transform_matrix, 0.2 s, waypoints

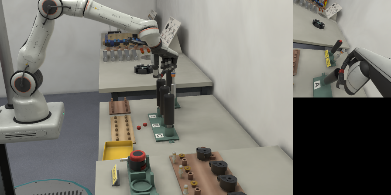R 686 66 217, 2 3 -100, 66 75 4, 5, tips 25 47 154, 26 83 156, 9 64 89, -14 61 80, -31 60 73. Base. Camera 425 -1483 701, 11 93 -35, 99 -13 -3
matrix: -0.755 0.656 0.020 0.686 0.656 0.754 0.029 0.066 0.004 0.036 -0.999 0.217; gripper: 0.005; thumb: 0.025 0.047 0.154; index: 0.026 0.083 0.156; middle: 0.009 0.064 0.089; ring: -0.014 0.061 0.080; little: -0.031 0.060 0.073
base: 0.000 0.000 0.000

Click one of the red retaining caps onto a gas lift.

matrix: -0.753 0.658 0.024 0.685 0.658 0.752 0.023 0.067 -0.003 0.033 -0.999 0.210; gripper: 0.000; thumb: 0.025 0.053 0.152; index: 0.027 0.077 0.154; ring: -0.014 0.062 0.079; little: -0.030 0.059 0.073
